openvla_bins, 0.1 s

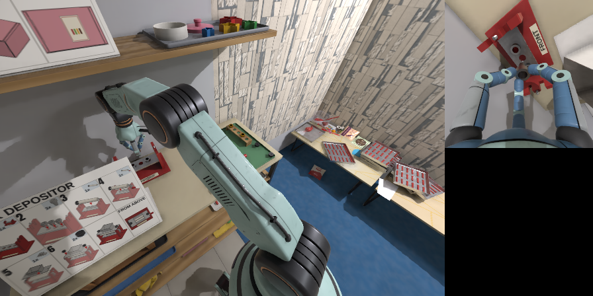R -380 1 724, -10 64 76, -48 64 -60, 20, tips 0 -13 146, 21 14 146, -13 8 146. Base. Camera 1543, 0 -69 -73

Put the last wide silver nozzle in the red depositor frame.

125 132 132 125 129 123 8 128 128 128 128 128 128 128 128 128 128 128 128
